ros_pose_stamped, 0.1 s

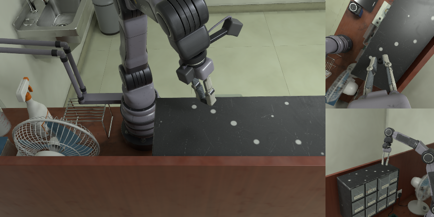R 326 205 59, -8 22 -97, 67 74 11, 14. Camera 705 162 488, -63 -7 -78, -4 100 -6
pose: {position: {x: 0.3263, y: 0.2050, z: 0.0589}, orientation: {x: -0.351, y: -0.929, z: -0.090, w: 0.076}}
gripper: {position: 0.0143}

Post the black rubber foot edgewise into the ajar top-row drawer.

pose: {position: {x: 0.3095, y: 0.2179, z: 0.0579}, orientation: {x: -0.300, y: -0.951, z: -0.068, w: 0.022}}
gripper: {position: 0.0000}
